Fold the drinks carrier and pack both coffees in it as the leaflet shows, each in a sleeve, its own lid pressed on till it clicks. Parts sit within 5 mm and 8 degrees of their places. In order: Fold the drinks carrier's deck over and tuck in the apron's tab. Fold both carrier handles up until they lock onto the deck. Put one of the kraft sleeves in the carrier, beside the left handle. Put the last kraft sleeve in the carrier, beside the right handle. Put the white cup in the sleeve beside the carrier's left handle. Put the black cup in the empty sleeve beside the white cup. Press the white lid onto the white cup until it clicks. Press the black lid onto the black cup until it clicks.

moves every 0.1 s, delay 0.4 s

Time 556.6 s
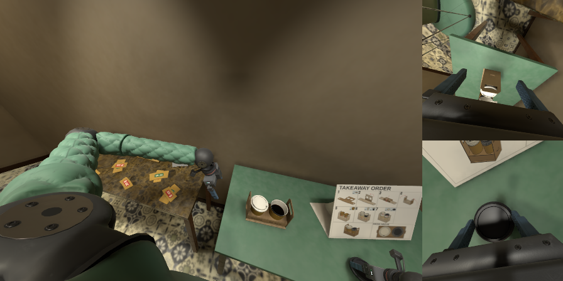C539 R673707285510591539597499476081e686581165 L513662355533594493521500598109e370590361

R465468527500486500500
R462472528500487501500
R459474529500486501500
R460478529500486500500
R459479530500486500500e505514537
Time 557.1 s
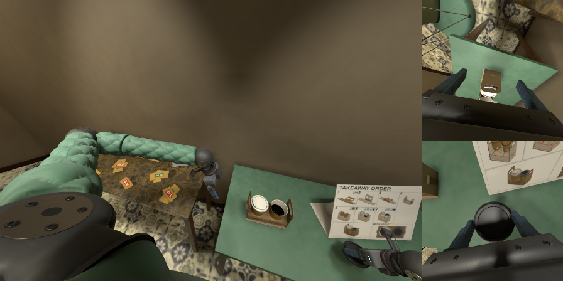C539 R659687297500591541600499501081e688576166 L513662355533594493521500598109e371590362

R458481531500487500500e505514541
R458483531500486500500
R457486531500486500500
R458488531500487500500
R456490532501486500500e498516552
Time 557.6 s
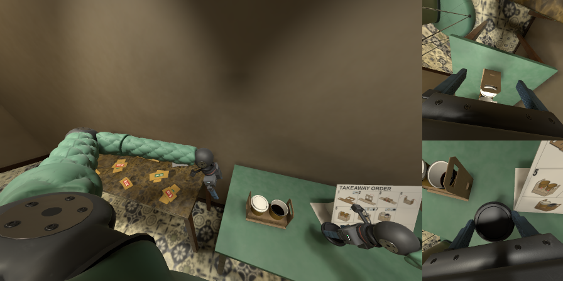C539 R638675312490591539597500526081e690582179 L513662355533594493521500598109e370590361

R458491531501486500500
R458494530500487500500
R458497531500487500500
R458501531500487500500
R460506529500487501500e487514553
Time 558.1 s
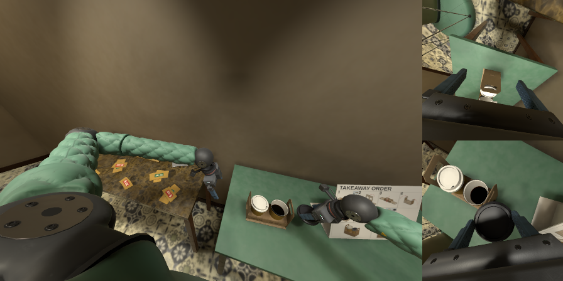C539 R615668329480591536587499550081e690590202 L513662355533594493521500598109e370590361

R469515522500489501500
R480522514501491500500
R490523505
R497518500
R501510498500500500500
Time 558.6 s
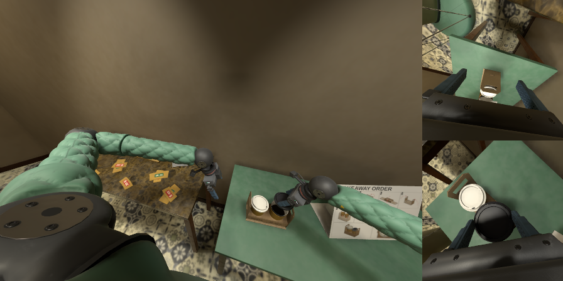C539 R594670345472591529572500570081e685598228 L513662354533594493521500598109e371590361

R501504498
hold
hold
R500499499
hold
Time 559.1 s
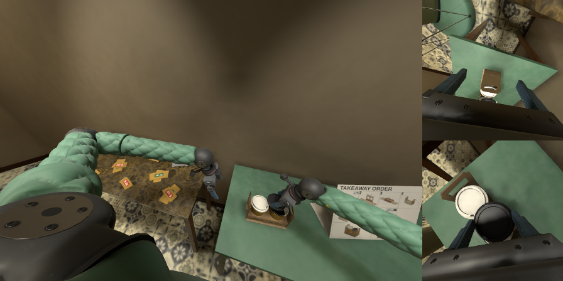C539 R590679348470591528567500574081e682603235 L513662354533594493521500598109e371590361

hold
hold
R501499498
R502499497
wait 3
R505502493
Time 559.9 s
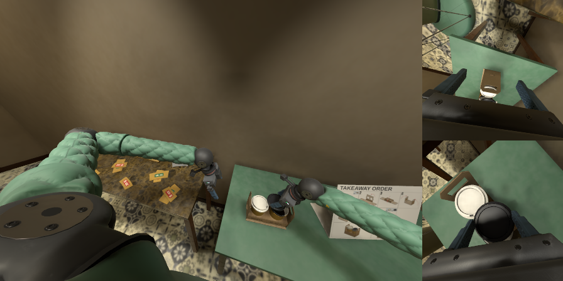C539 R590680348470591528567500574081e682603235 L513662354533594493521500598109e371590360

R510505489
R512506487
R511506489
R507506493
R502505497
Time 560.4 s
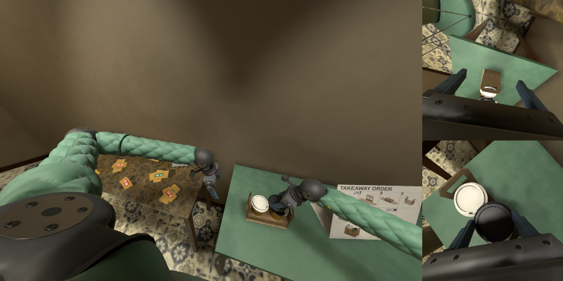C539 R592681346470591528568500574081e682603233 L513662354533594493521500598109e371590360

R500504499
R499504499
R499504499
R499503499
hold
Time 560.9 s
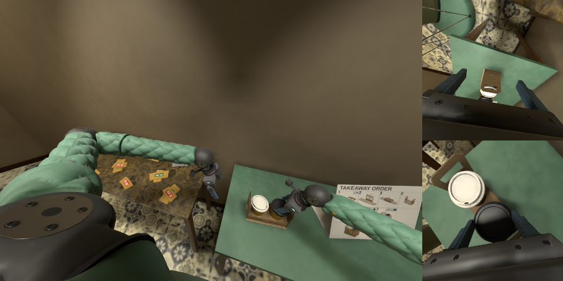C539 R595684343470591528567500574081e683603228 L513662355533594493521500598109e370590361

hold
R500505499
R500510499
R499514500e496505508
R499515500
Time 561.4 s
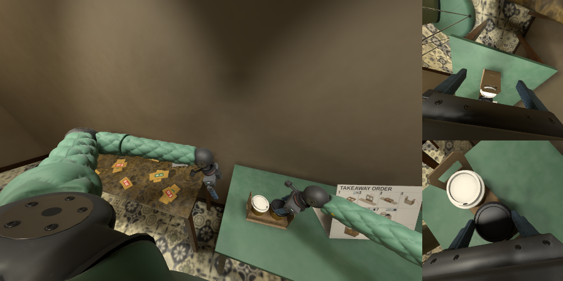C539 R595686343470591528567499574080e683604228 L513662355533594493521500598109e371590361

R499514500500500500496
R499513500
R500508499
R500503498
R501499498
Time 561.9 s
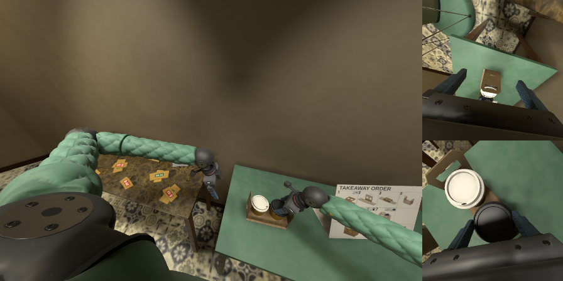C539 R595687344470591528567499574082e683605230 L514662355533594493521500598109e371590362

R501496497499500500510
R501495497500500500508
hold
R500498498
hold
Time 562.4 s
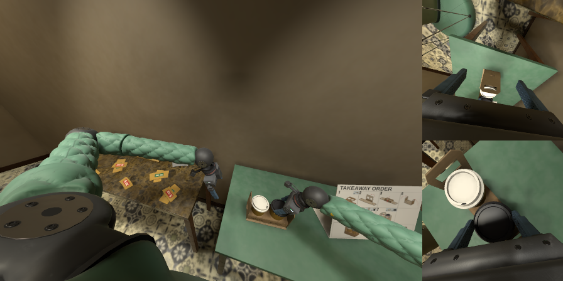C539 R595687343470591528567500574091e683604229 L513662355533594493521500598109e371590361

hold
hold
hold
hold
hold
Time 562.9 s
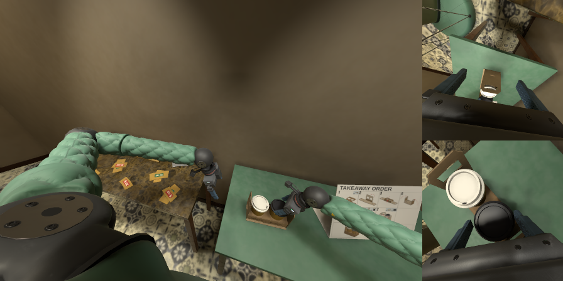C539 R595686343470591528567500574090e683604228 L513662354533594493521500598109e371590361

R500488498
R501475498500500499504
R505463495
R509457490500500500508e509478493
R513453487e511474487
R514453485500500501506e510475485
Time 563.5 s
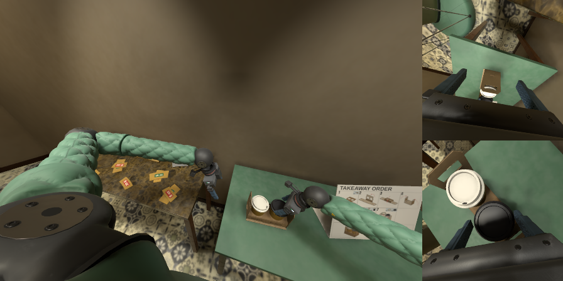C539 R595685343470591528568500574090e683603228 L513662354533594493521500598109e370590360

R514456485
R513459487
R510468490
R507479493
R503489496
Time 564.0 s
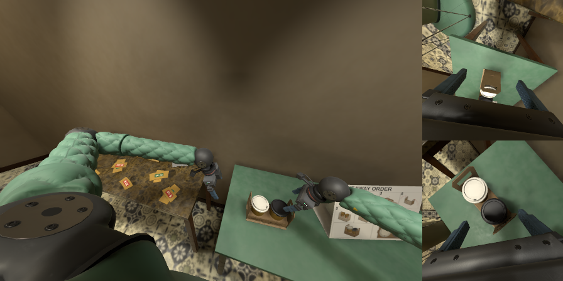C539 R600663338470591528568499574108e689592221 L513662354533594493521500598109e370590360

hold
hold
hold
hold
hold
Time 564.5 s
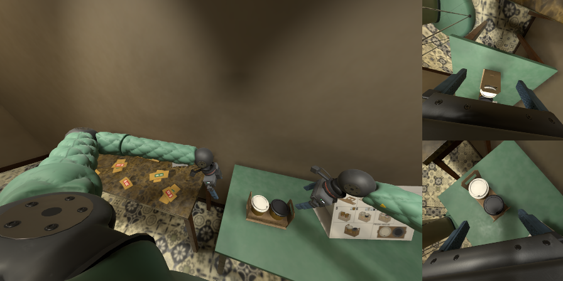C539 R605648334470591528568500574108e691584214 L513662355533594493521500598109e370590361

hold
R499499499
hold
hold
hold
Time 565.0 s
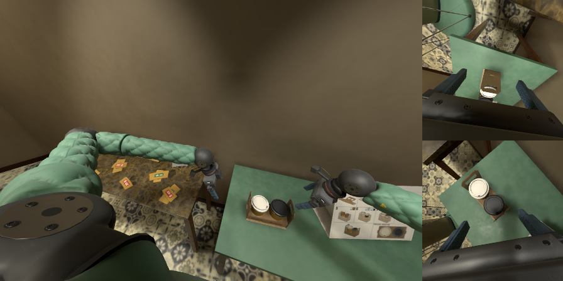C539 R605648334470591528568500574108e691584214 L513662355533594493521500598109e370590361

hold
hold
hold
hold
hold
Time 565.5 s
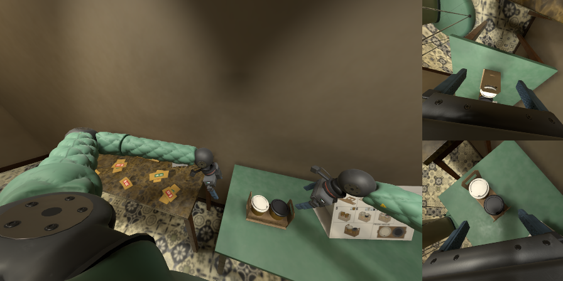C539 R605648334470591528568500574108e691584214 L513662355533594493521500598109e370590361

done
